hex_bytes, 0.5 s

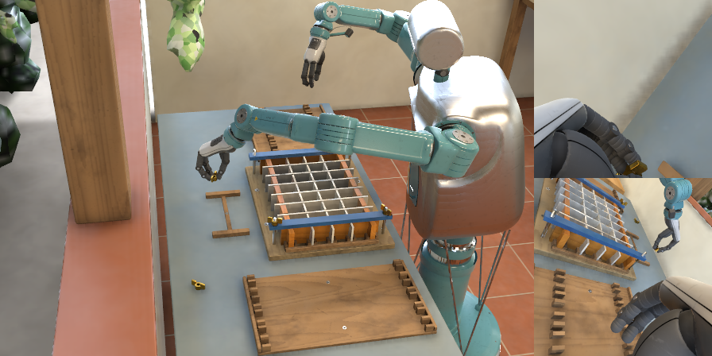R 170 965 1986, 0 100 0, -50 0 -87, 36, tips 15 21 124, 24 72 125, 6 72 125. L -128 1042 1537, -1 100 1, 100 1 -9, 8, tips 16 -34 124, 24 -55 125, 7 -59 125. Base. Camera 1933, 1 56 83, 100 -2 0

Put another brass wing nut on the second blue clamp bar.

800800800800800800A11800800800800800800800800800B9FADC5AF8397FC8B4FFF8017CF7F17FC8187FC7FA8247F8800800800
